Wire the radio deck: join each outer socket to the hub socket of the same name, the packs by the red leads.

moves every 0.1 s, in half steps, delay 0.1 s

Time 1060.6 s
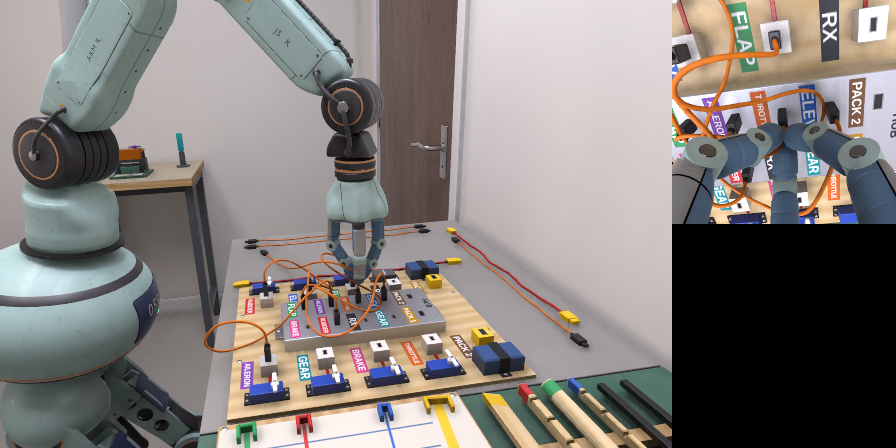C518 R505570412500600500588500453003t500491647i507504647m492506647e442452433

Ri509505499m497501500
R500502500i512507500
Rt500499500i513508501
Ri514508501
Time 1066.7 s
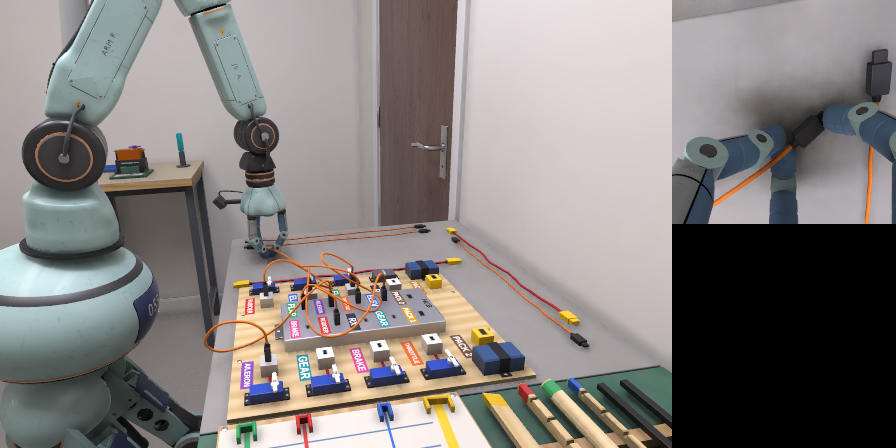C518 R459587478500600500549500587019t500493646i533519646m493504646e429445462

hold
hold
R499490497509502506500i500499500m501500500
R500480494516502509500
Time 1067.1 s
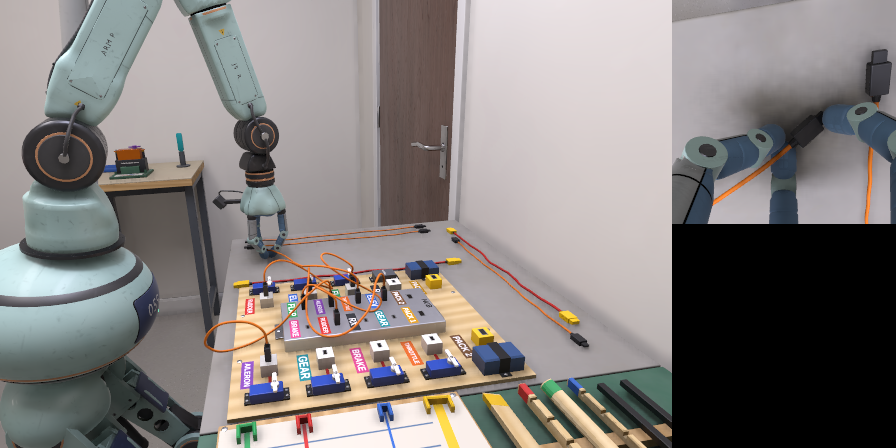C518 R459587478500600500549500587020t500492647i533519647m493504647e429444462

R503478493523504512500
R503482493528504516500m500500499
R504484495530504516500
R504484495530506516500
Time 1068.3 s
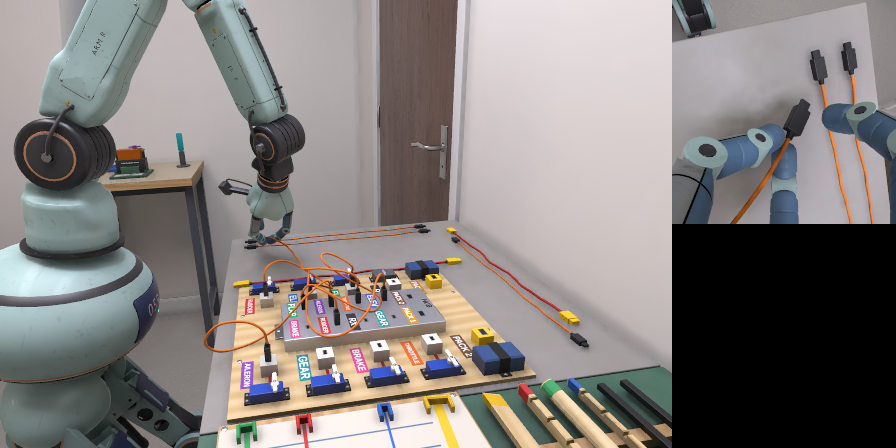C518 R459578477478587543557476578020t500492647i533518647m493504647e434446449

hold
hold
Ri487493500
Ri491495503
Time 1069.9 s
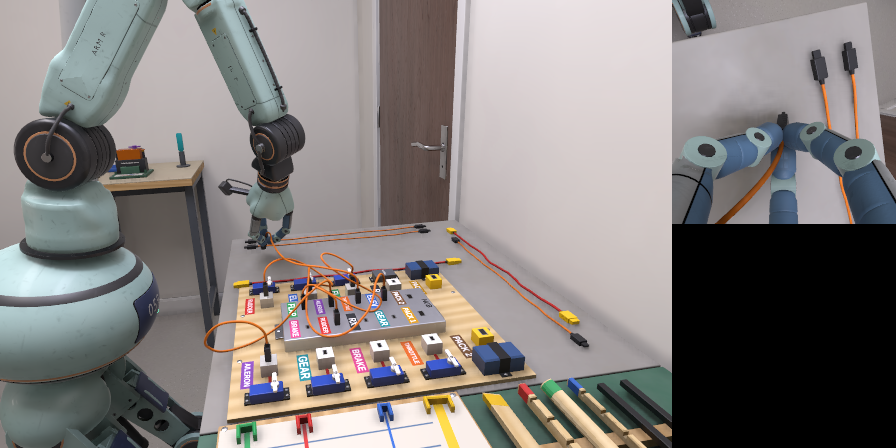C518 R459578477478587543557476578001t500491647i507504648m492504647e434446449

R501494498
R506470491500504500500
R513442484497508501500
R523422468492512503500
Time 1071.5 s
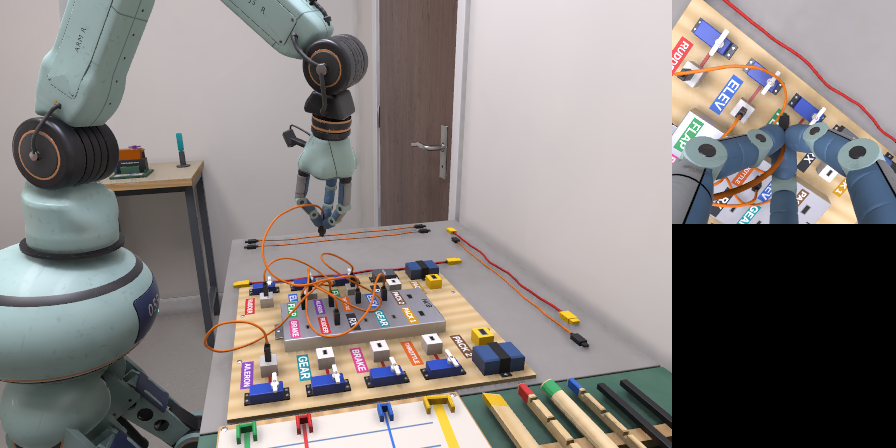C518 R494554430489597522596505528001t500492646i507505647m492504647e432445437

R563502413483538500500
R563502413484538498500
R562504415484536496500
R562510415484536496500
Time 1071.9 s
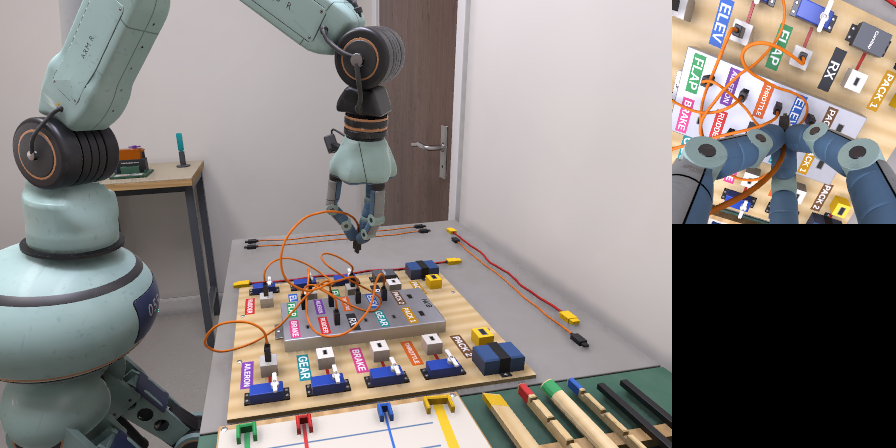C518 R507554411493599513600507500001t500492646i507505647m492504647e440452430

R561520419486536497500
R556542425487534495500
R548562435489528496500
R533566455491520496500
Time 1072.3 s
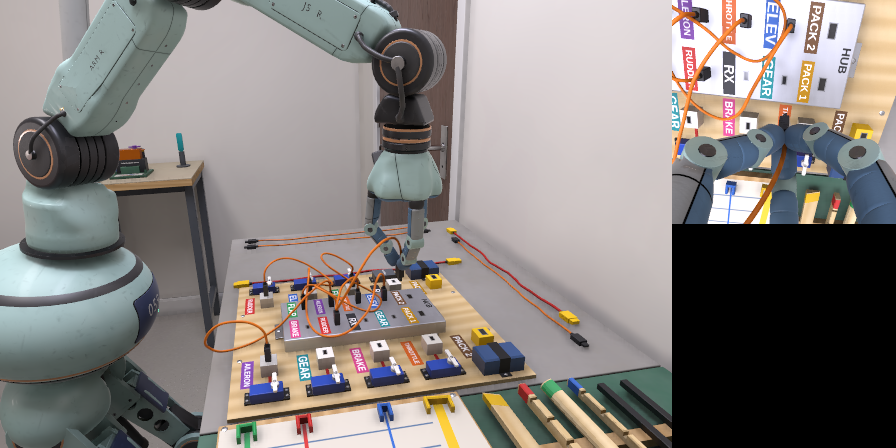C518 R521559393498600504596504472001t500492646i507505647m492504647e449462422

R521560474495512496500
R511536489497506497500
hold
R499502502
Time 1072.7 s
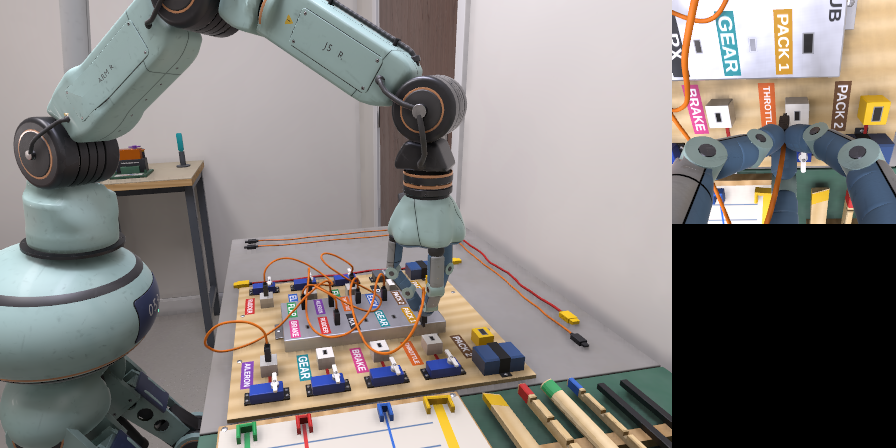C518 R526570386499600500592501462001t500492646i507505647m492504647e455471418

hold
hold
R512504503
R521510502
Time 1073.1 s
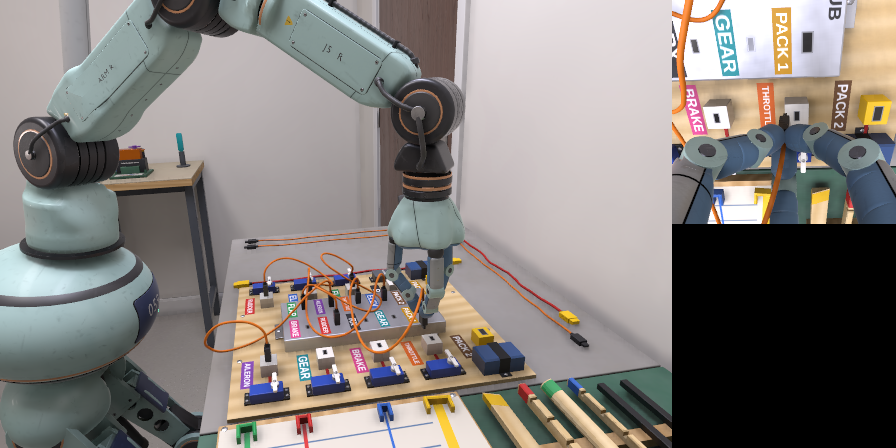C518 R526570386500600500592500462001t500492646i507505647m492504647e455470419

R515512500
R505510498
R501508496
R500508496
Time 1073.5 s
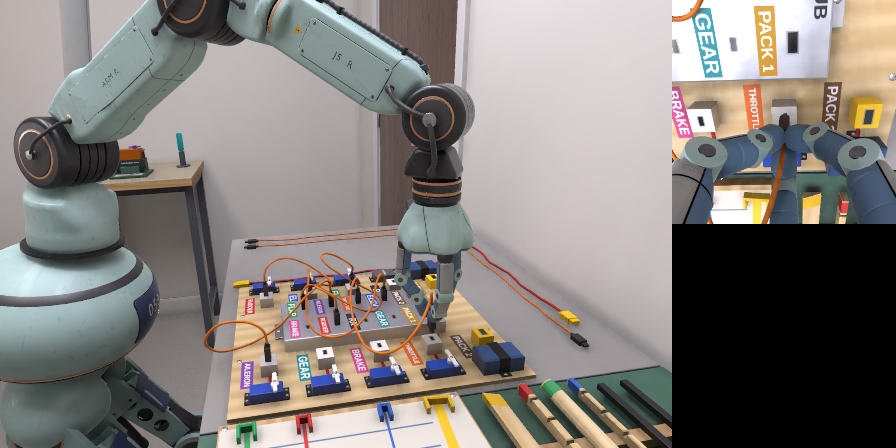C518 R529572386500600500593500462001t500492646i507505647m492504647e457473418

R500508494
R500508496
hold
R500502500t500500501i500499500
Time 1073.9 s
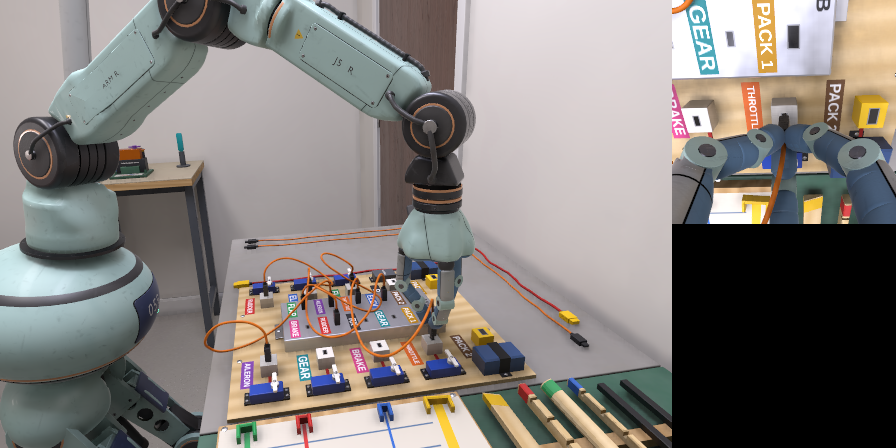C518 R529574385500600500592500462001t500492646i507505647m492504647e458475417

Ri500498499
Ri500497499m502499499
Ri500496499m501499500
Rt500500499i499495498
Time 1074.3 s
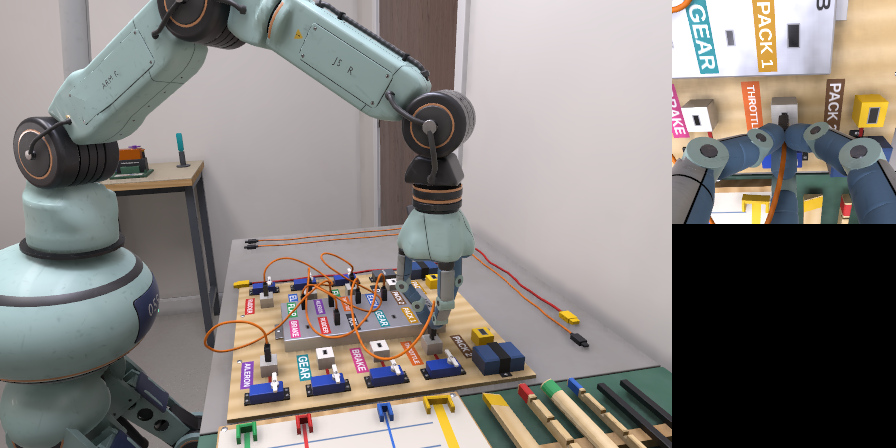C518 R529574385500600500592500462001t500492647i508505647m493504647e458475417

Rt500501498i498495498
R500500500
R500496500
R502496501t500503500i498502500m501501499
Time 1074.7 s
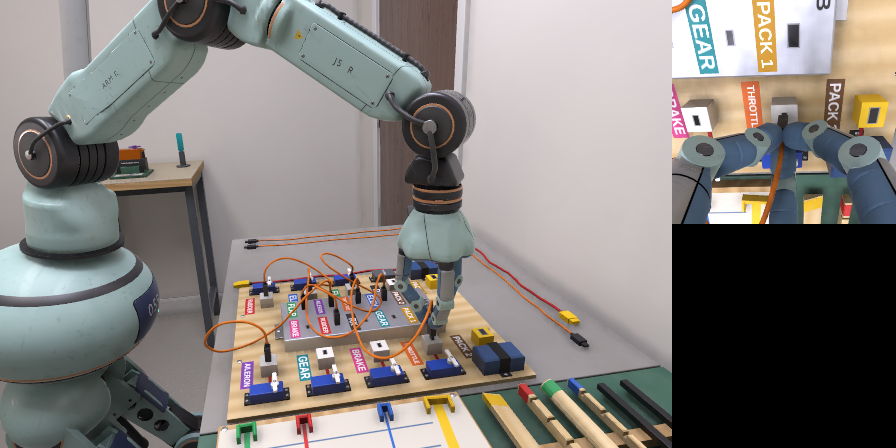C518 R529574385500600500592500462002t500490647i508503646m493504647e458475417

Rt500505500i497504501
R501502503t500507499i496504500m501501498
R500506500t500506498m500500499
R500508500i496499499m500499500
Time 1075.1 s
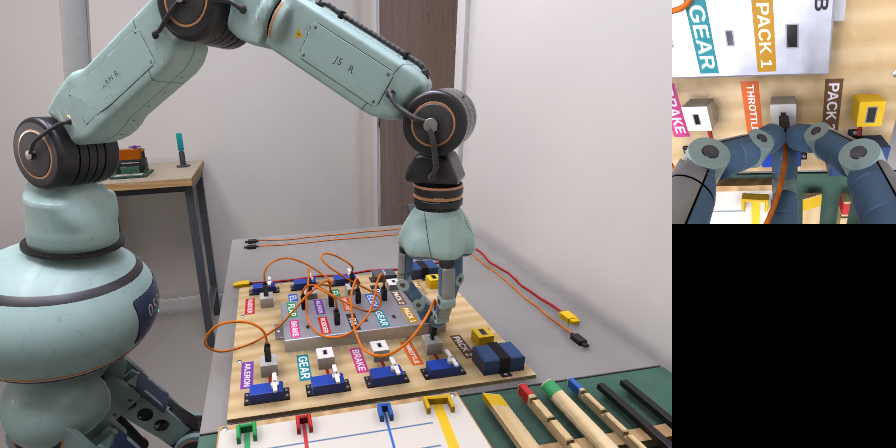C518 R529574385500600500593500462001t500493647i507506648m493505647e458475418

R500508500t500502497i497495498
hold
hold
Rt500499501i501497500m502499500
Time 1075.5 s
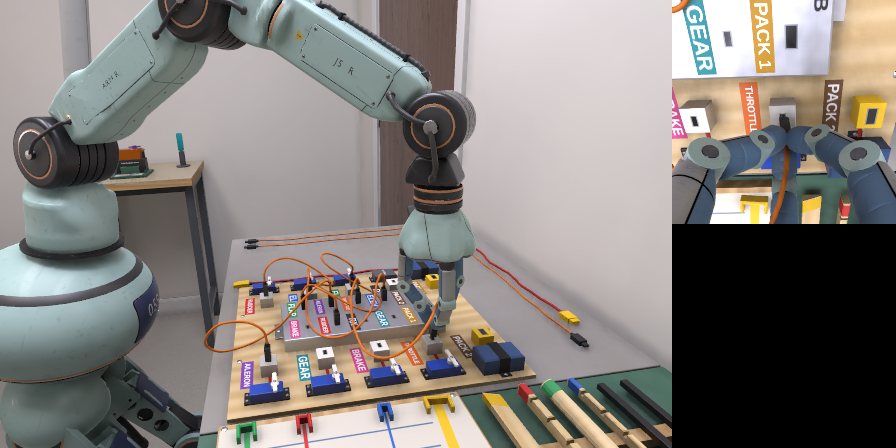C518 R529574385500600500593500462001t500493646i506506647m492505647e458475417

Rt500498501i502495499m503499499
R499506502500496500500i502494499m504498499
R499506502500486500500t500499501i502493498m504498499
R500508504502474501500i501493499m504499499
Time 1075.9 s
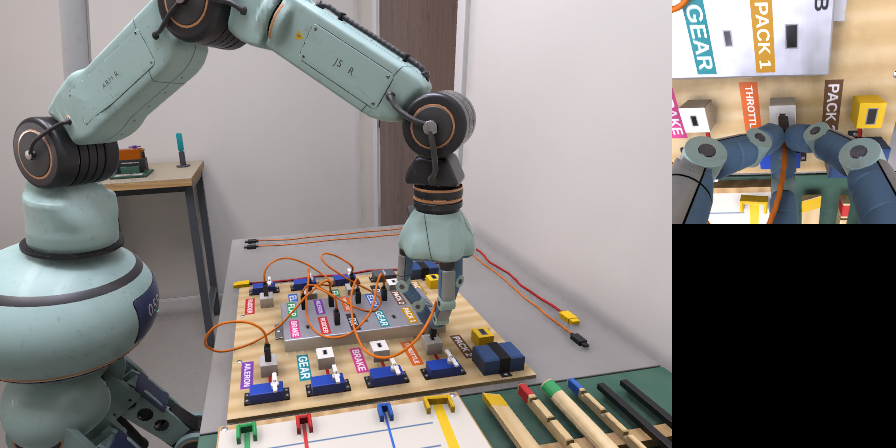C518 R529574385500600500593500462001t500491647i507505647m493504647e458475417

R499508504501464503500t500502500i500493498m504501499
R497510503499466502500
R497510501500496500500
R499512497500528500500t500503498i496503500m499503501
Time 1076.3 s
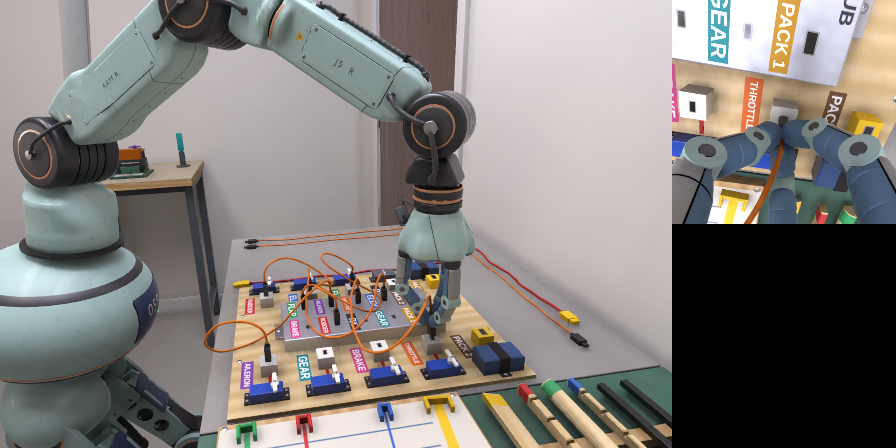C518 R529574385500600500599500484002t500490648i510502647m494502646e458475418

R501514496502544501500t500505496i494505500m497505501
R501514498502538501500t500507495i492506500m496506502
R500516500500510500500t500507495i491505499m496505502
R500516500500482500500i493501499m498503501
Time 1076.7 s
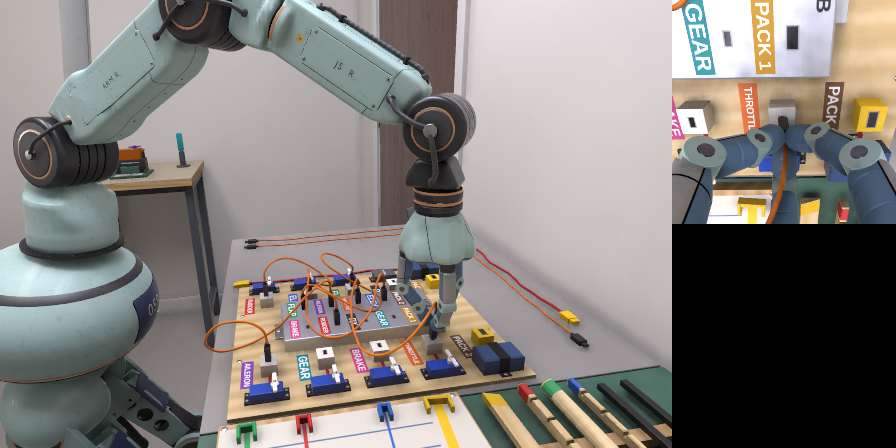C518 R529575385500600500592500461001t500493645i506507647m492506647e458475417

R500518500499478502500t500502500i496497498m501499500
R500522500499486502500
R498524499t500494505i505493499m504495499
R499526497502498501500t500490507i507489498m507492497
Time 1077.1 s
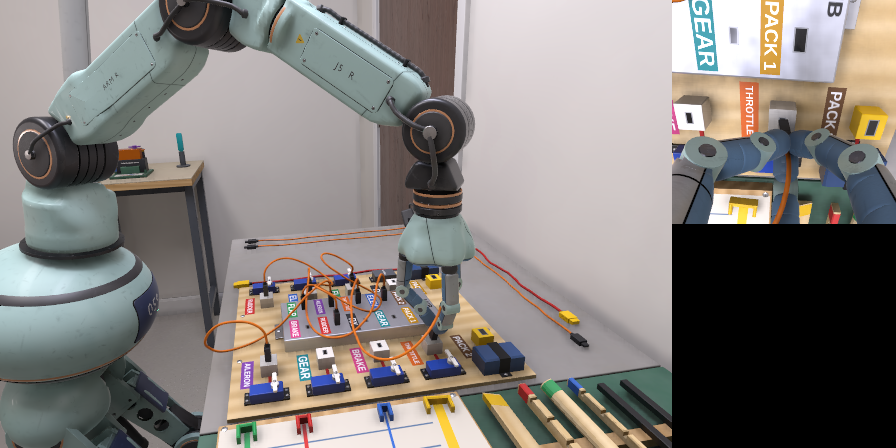C518 R529576385501600499596499472001t500496643i504509647m490507647e458476417

R501522498t500487509i509485498m509490497
R501516498t500486508i508485497m512489494
R501508498t500485508i501495499m514490493
R500498500t500485506i495504500m516491489
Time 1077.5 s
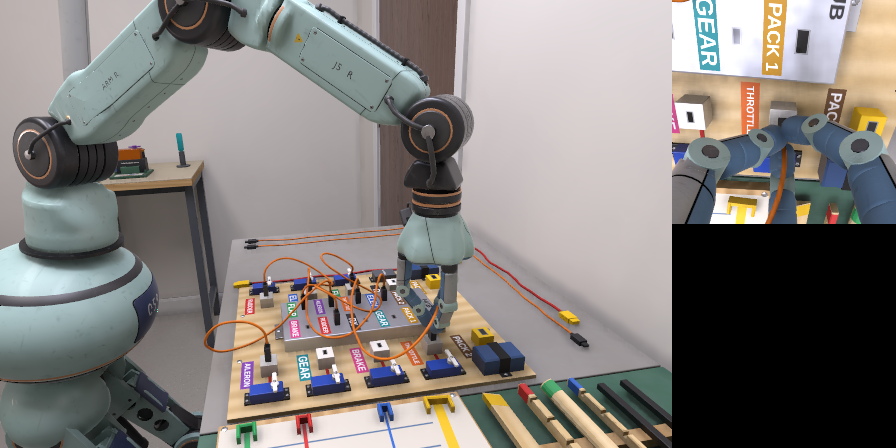C518 R529575385501600500596499473004t500493647i513497646m491504649e458475417

R500488500
R499478502t500510494i495507501m496507500
R499474502m494508500
R500476500m496505501
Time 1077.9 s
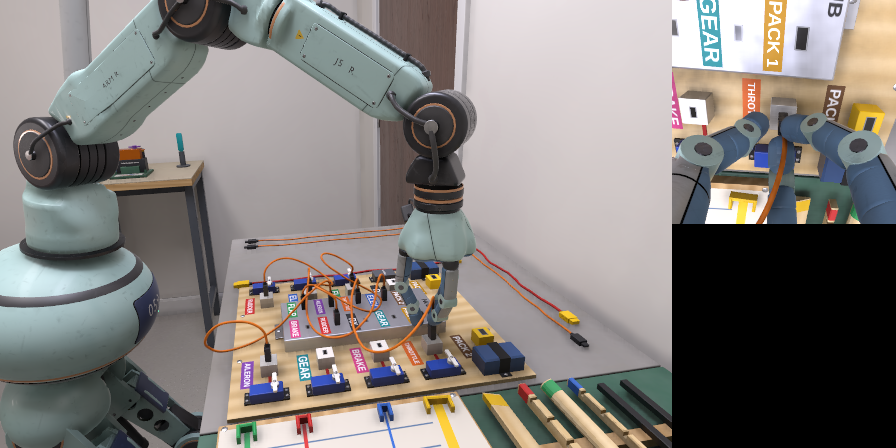C518 R529573385500600500596500473007t500481652i512501647m496500645e458474418

R500490500m499501501
R500498500m501498501
hold
hold
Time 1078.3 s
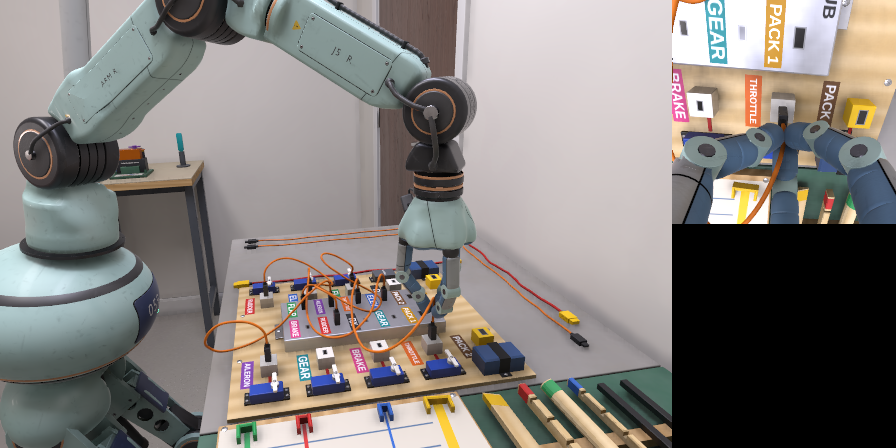C518 R529570385500600500596500473002t500491647i508504647m492505647e457473418

hold
hold
Rt500486499i509506499m490505499
hold
Rt500479503i513508503m487507502
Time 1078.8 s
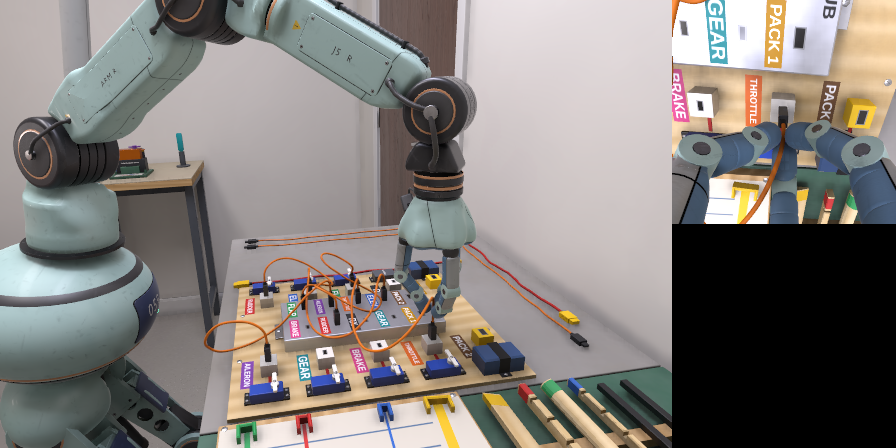C518 R529570385500600500596500473005t500489647i509505646m492505647e457473418

Rt500473503i517510504m483509504
Rt500472502i518510503m483510503
Rt500475499i516509501m484509501
Rt500480497i515509499m485509499
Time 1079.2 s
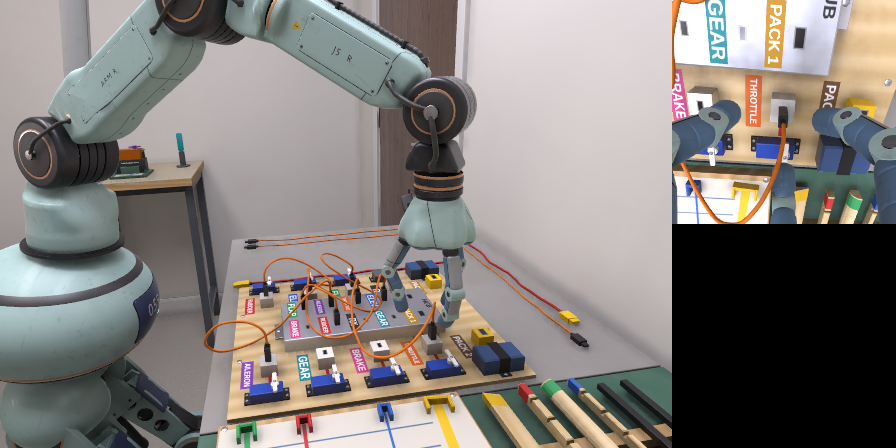C518 R529570385500600500596500473059t500454649i529517650m471516650e457473418

Ri515509499m485509499
Ri515509498m484509498
Ri514508498m486508498
hold
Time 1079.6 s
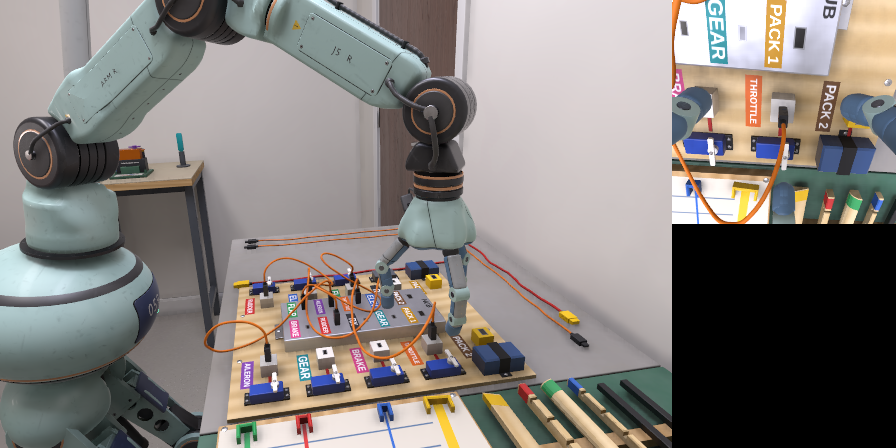C518 R529570385500600500596500473096t500439647i546527648m454526648e457473418

hold
R500474500i502501499
R500442500
R501414498
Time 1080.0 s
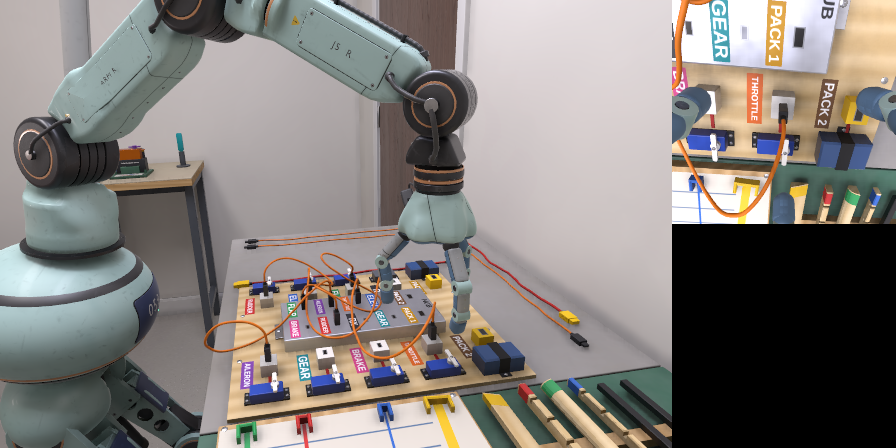C518 R529566385500600500596500473106t500439647i553531647m447530647e456472418

R501400498
R503392499
R502398501
R500418500
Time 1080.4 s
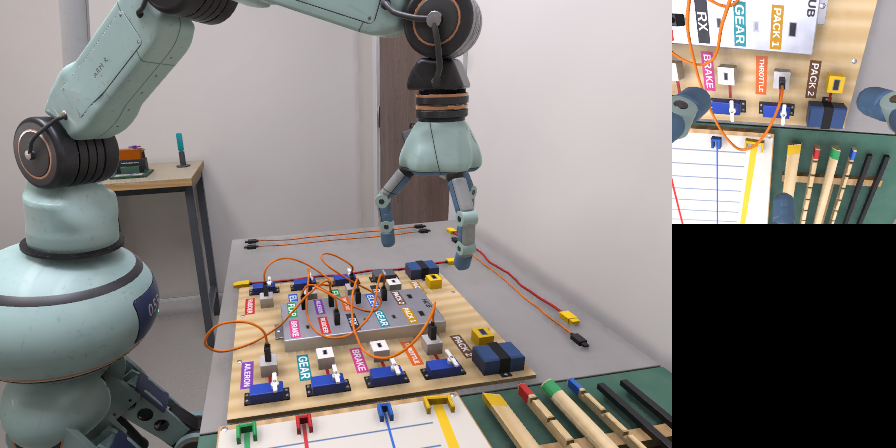C518 R529544385500600500596500473107t500438647i553531647m447530647e452466420

R500444500
R501472498
R501492498
hold
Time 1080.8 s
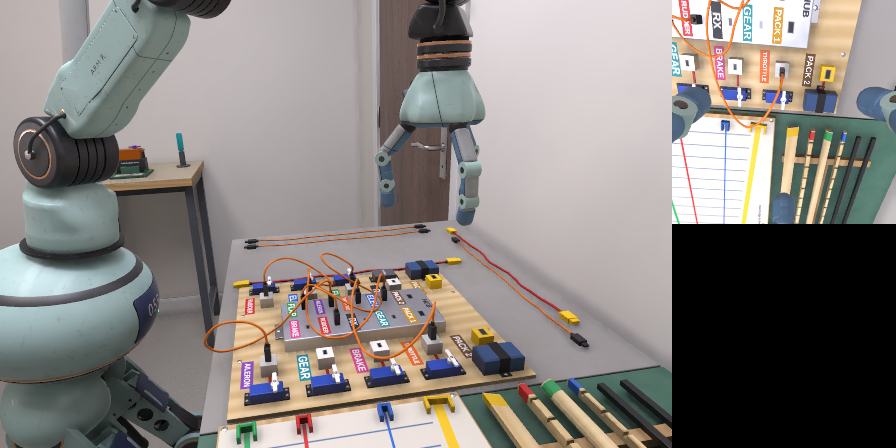C518 R529534385500600500596500473107t500438647i553531647m447530647e450464420

hold
R504506534500504500500t500513500i490494500m510495500
R509512568500510500500
R512514593500514500500t500511500i490494500m509495500
R513516602500514500500t500505500i490494500m510494500
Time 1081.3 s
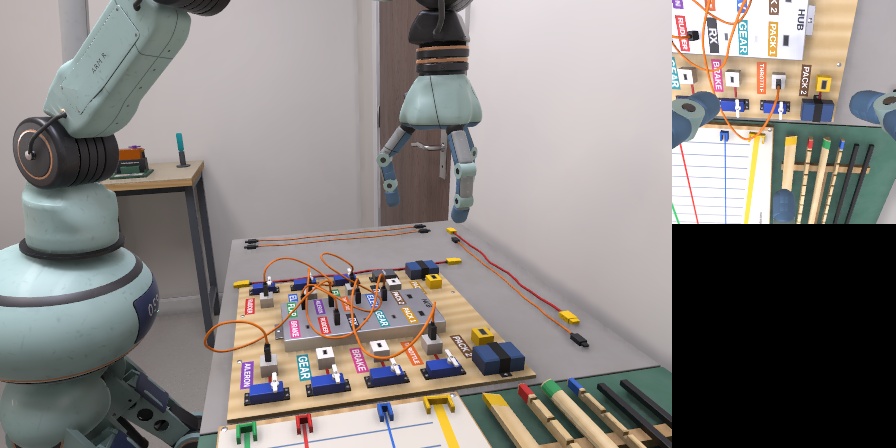C518 R530535392500600500595500469091t500448647i547527647m453527647e450462424

R513516607500514500500i490494500m510494500
R514516605501516498500t500503500i491495500m510494500
R515518607501516498500t500510500i496498500m505497500
R515516607503514499500t500504500i496498499m504497499
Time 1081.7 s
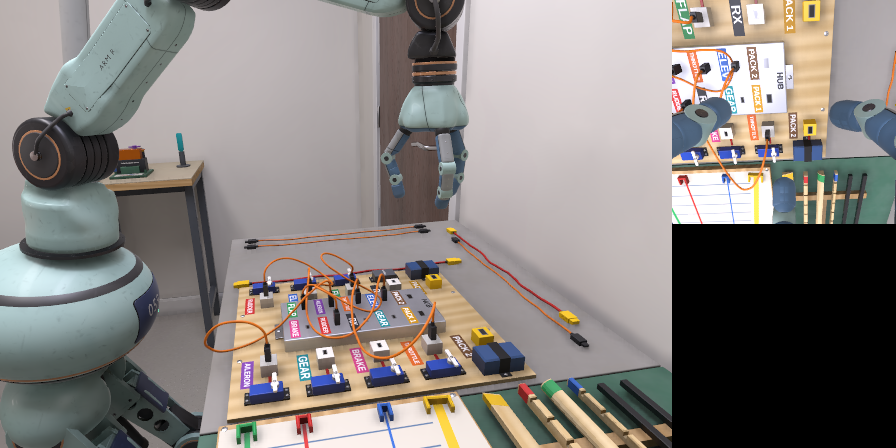C518 R533539415501600500591499459071t500453647i536521647m464521647e450459434

R514518605503514499500t500516497i481489494m519489494
R513520607502516501500t500503499i496498499m504497499
R513522607500516500500t500516496i483490495m517490494
R516526606501514498500t500497502i509505503m491505503
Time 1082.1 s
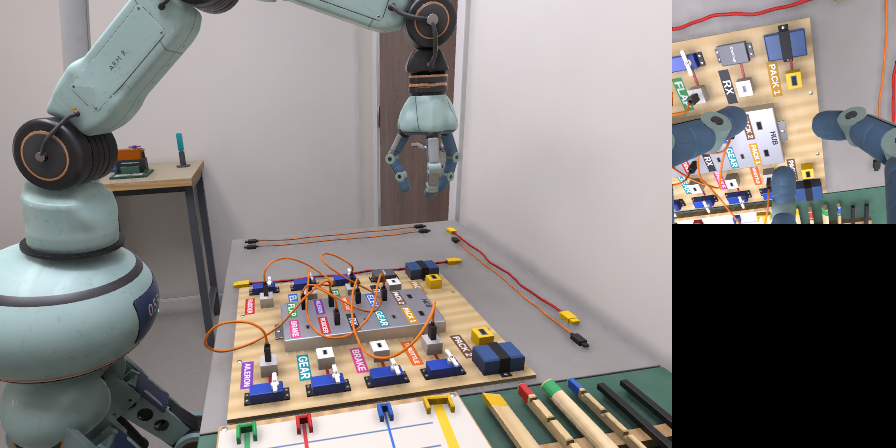C518 R535543438501600500586499448044t500465645i524514644m476513644e451460443

R514530605503514499500m491505502
R513534602503514499500t500492502
R514536598501514498500i505503501
R514538600501514498500t500499500
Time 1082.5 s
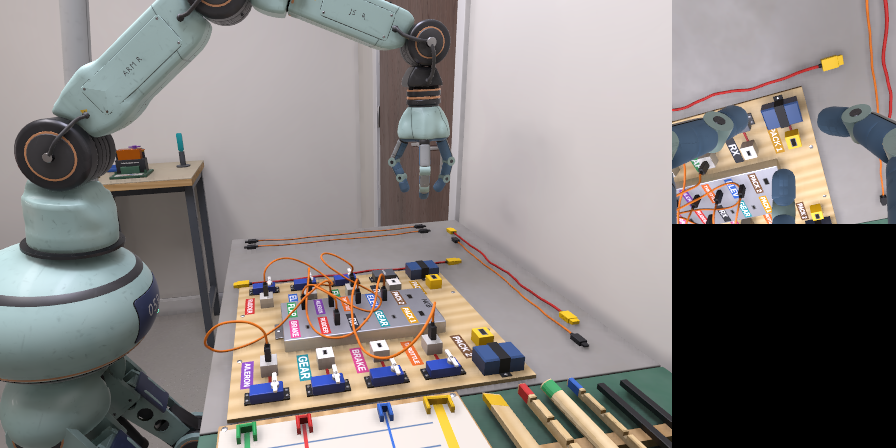C518 R538549461501600500579499439056t500463647i531518646m469517646e454464452

R514538600503514499500
R513540602502514501500
R513542602500514500500
R514542600501514498500
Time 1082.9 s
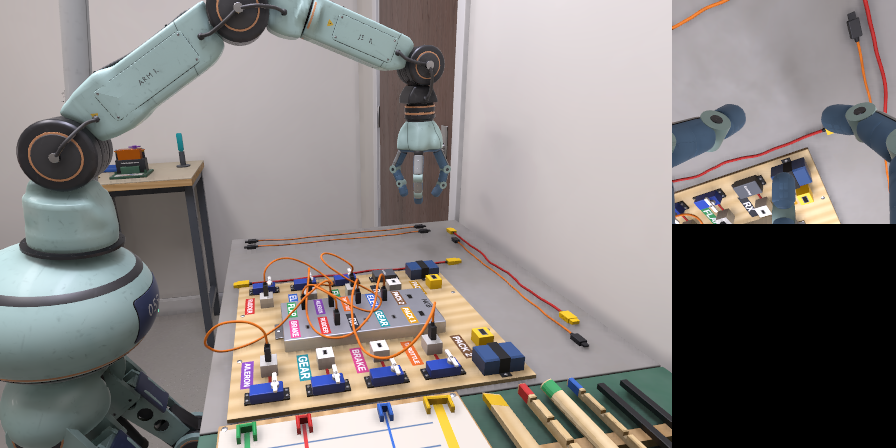C518 R541558483501600500572499431059t500462647i532519647m468518646e459473462

R511550595501514498500
R511558586503512499500
R508558566503508499500
R506550543501506498500
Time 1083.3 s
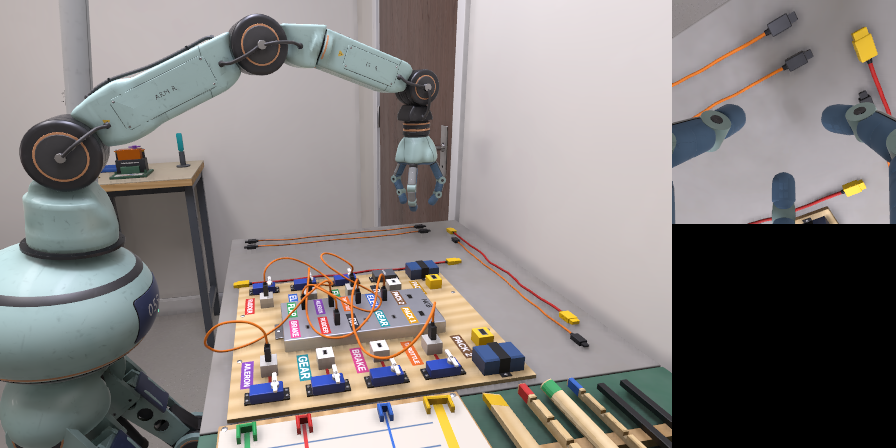C518 R543568503502600500565499424059t500462647i532519647m468518646e464486473

R503530520
hold
R501500498
hold
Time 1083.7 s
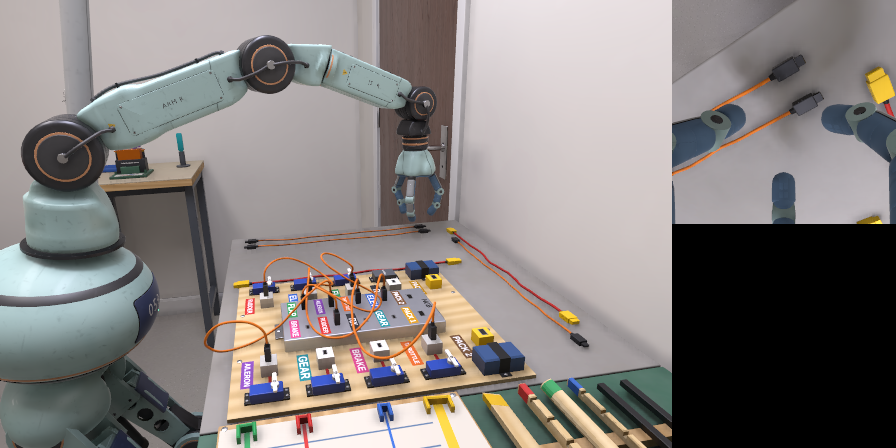C518 R544575509502600500563499422059t500462647i532519647m468518646e465492477

Rt500510500m509495500
Rt500517502m509495503
Rt500517501m510495503
Rt500516499m511494501
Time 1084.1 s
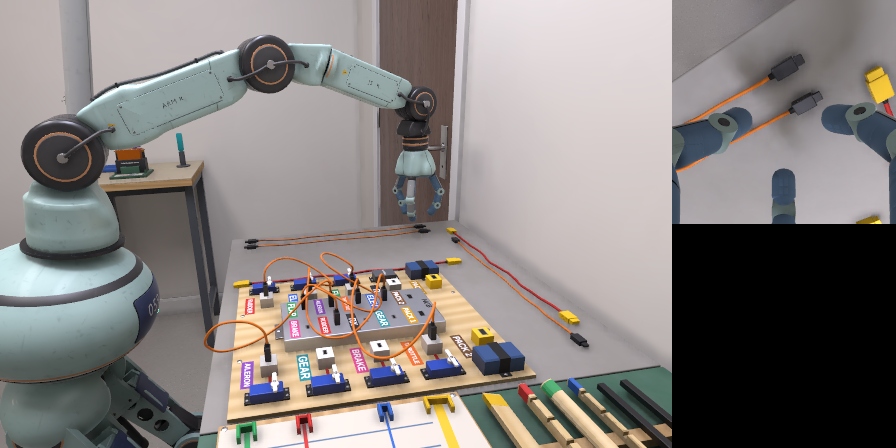C518 R544575509503600500563499422049t500470647i532519647m473516647e465492477

Rm513492498
hold
hold
hold
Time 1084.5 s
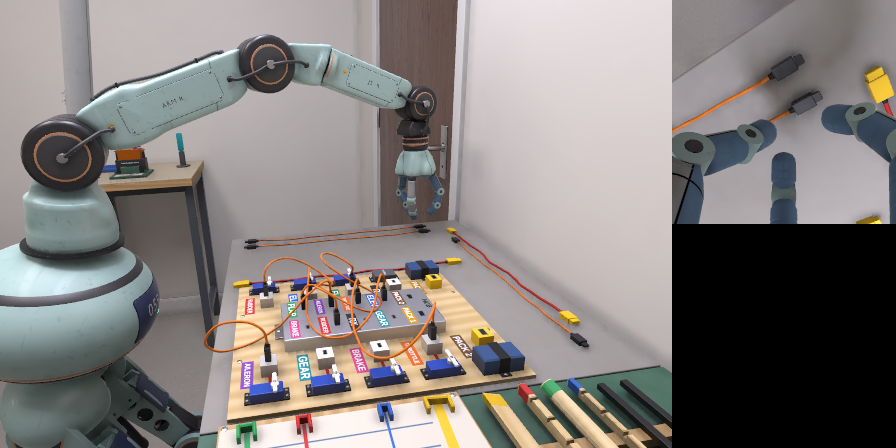C518 R544575509503600500563499422030t500486647i532519647m485508648e465492476

hold
hold
R502518501501498503500m501500500
R503538499500498504500
R503542499
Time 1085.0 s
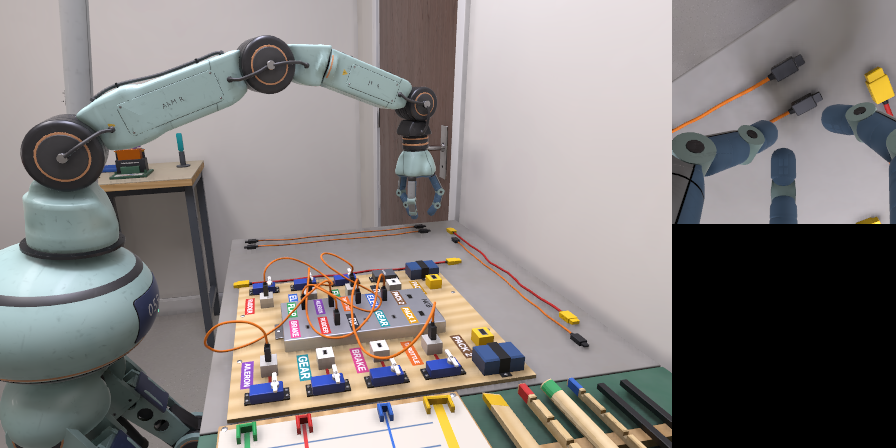C518 R544576509502600501563499423027t500486646i532519647m488507647e466493477

R503532499499500502500
R500526500
R500520500
R500512500
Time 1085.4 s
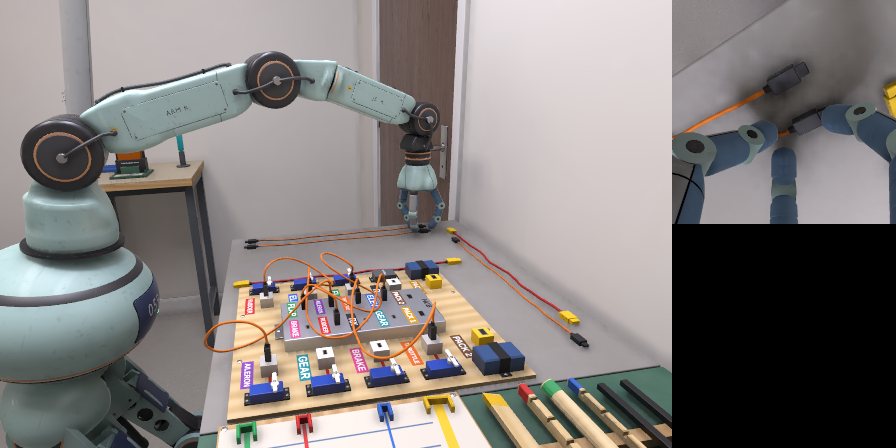C518 R545584509500600500564500423027t500486646i532519647m488507647e467499477

hold
hold
Rt500506500m505497500
hold
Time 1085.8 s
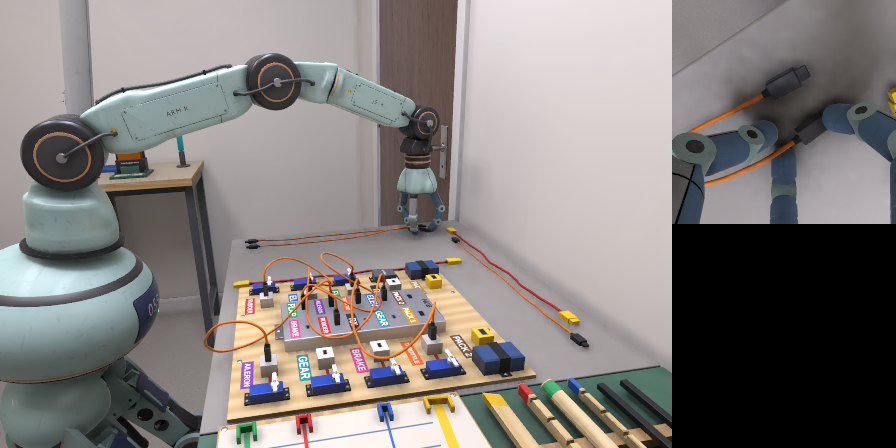C518 R545586509500600500564500423027t500486646i533519647m488507647e468500477

hold
Ri499499500
hold
hold
Ri498499500
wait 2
R498490499501500492500
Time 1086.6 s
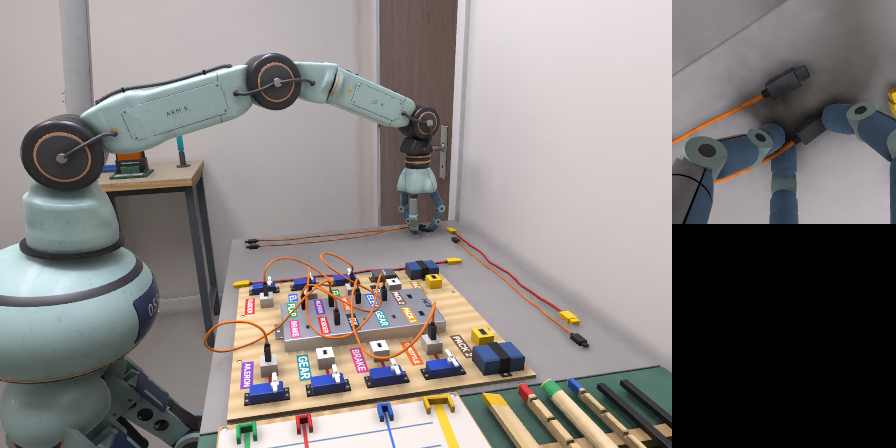C518 R545586509500600500564500423020t500492647i533519647m493504647e468500477

R496476500502504479500i498500501
R492468499503508460500i499500500
R488470497504508448500i501501500
R487472499506508447500
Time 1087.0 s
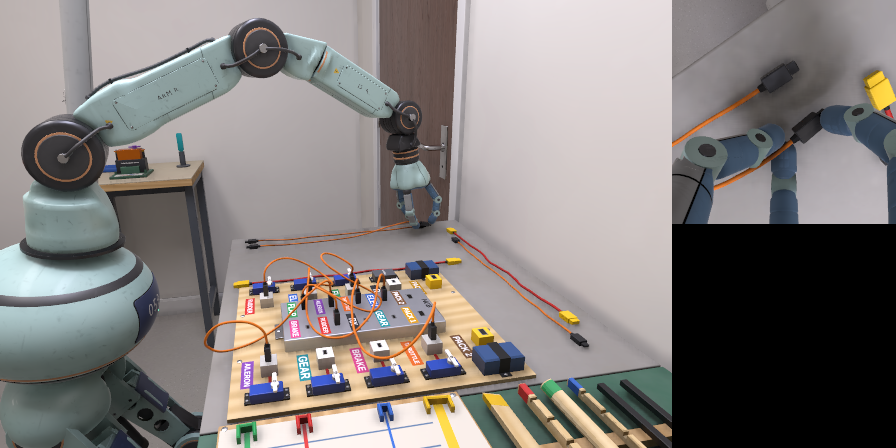C518 R545581508522598501559488420019t500492647i531518647m493504647e462485476

R488478502508506454500
R492486503506504470500
hold
hold
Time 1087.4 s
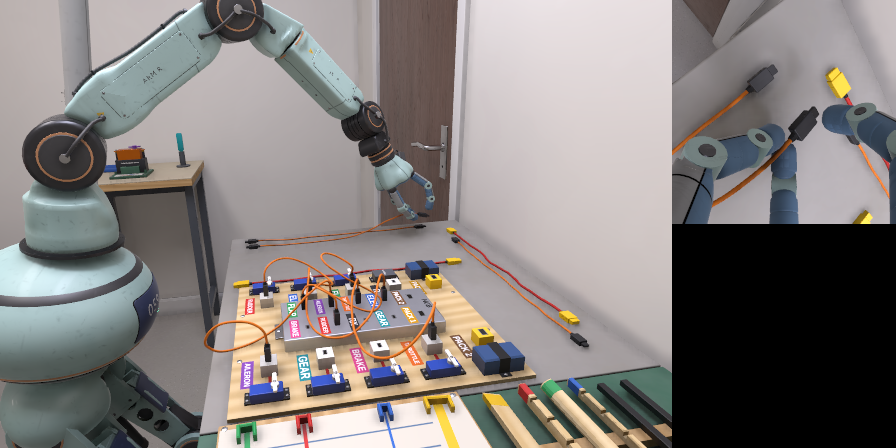C518 R544577508548588504551476417020t500492647i532519647m493504647e453469475

hold
hold
Ri496497500
Ri491494503
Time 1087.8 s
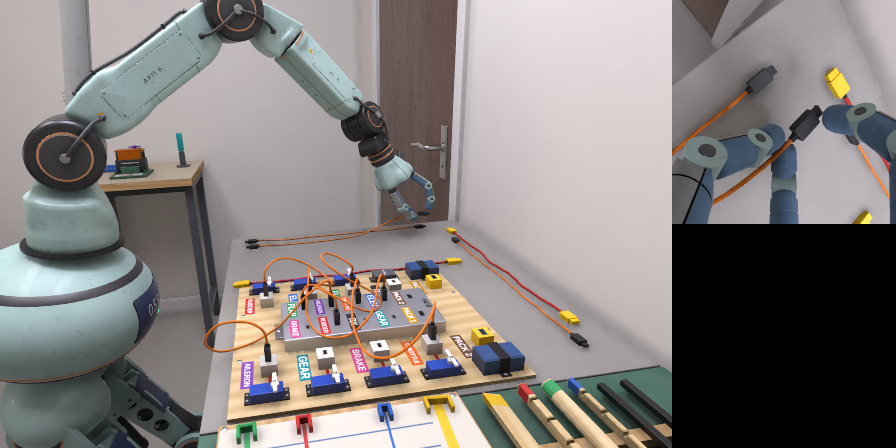C518 R544577509548587504550476417020t500492647i532519647m493504647e452469475

hold
Ri491495502
Ri488493500
Ri487492498
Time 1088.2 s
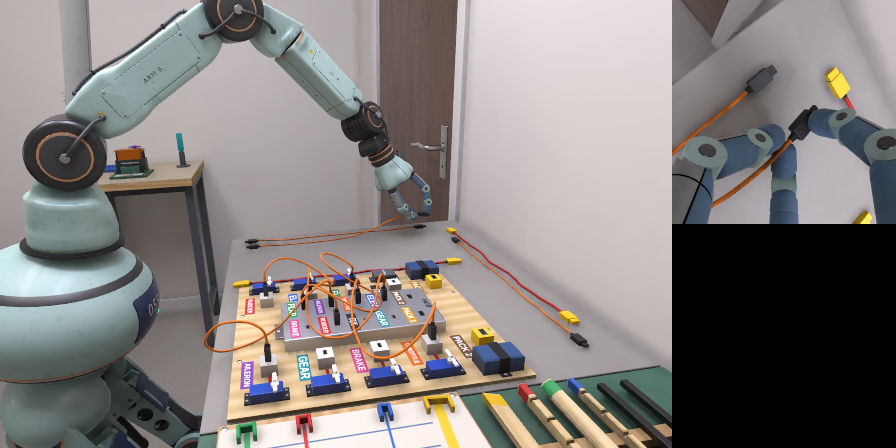C518 R544577509548587504550476417013t500492647i523513650m493504647e452469475

Ri486492497
hold
Ri492495498
Ri490495497
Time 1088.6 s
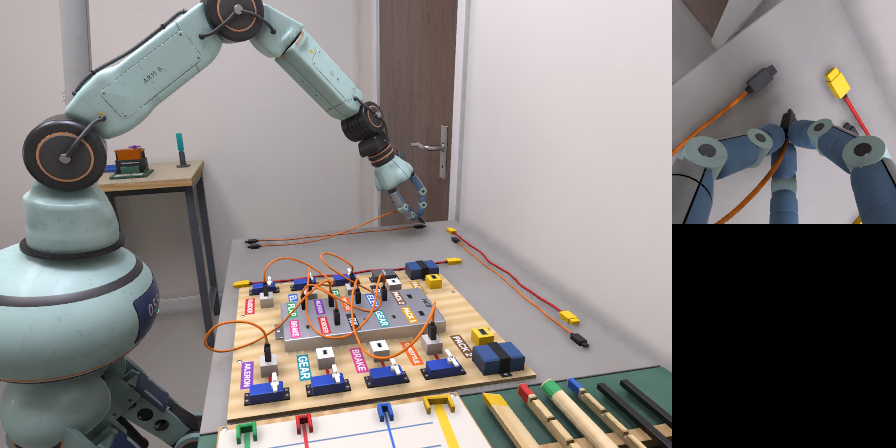C518 R544577509548587504550476417003t500492647i510506648m493504647e452469475

Ri489494496
Ri489494495
Rt500502499i490495493
Rt500503499i492496494m503500498
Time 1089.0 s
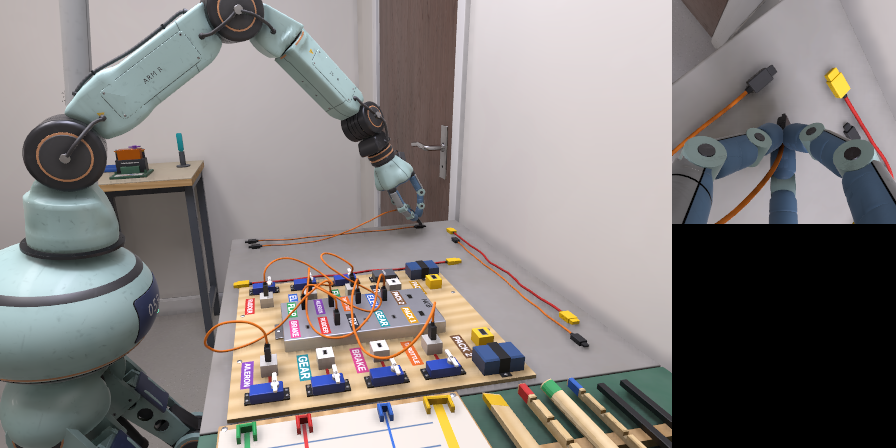C518 R544577509548587504550476417001t500491647i506503648m492504647e452469475

Rt500504498i495498495m504500497
R503500499500500506500t500504498i497499495m505500496
R505500498498500516500i498498496m506498496
R506498500498500525500
